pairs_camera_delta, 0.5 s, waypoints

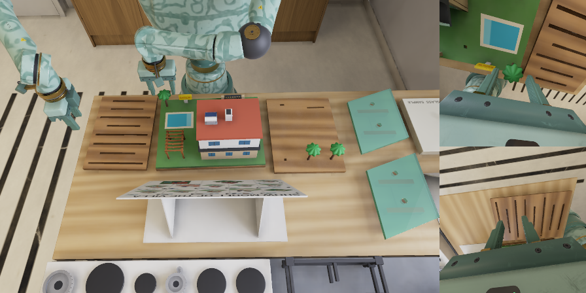R -425 -78 866, 2 50 87, -11 -86 49, 38. L -193 -189 997, 2 49 87, -100 4 0, 58. Base. Camera 878, -2 -49 -87

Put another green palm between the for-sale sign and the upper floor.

R: position x=+0 y=+0 z=+0 | L: position x=+66 y=-15 z=-40 rotation rx=+0.0 ry=+0.1 rz=+0.0 | base forward=+0 left=+0 turn_left=+0.0
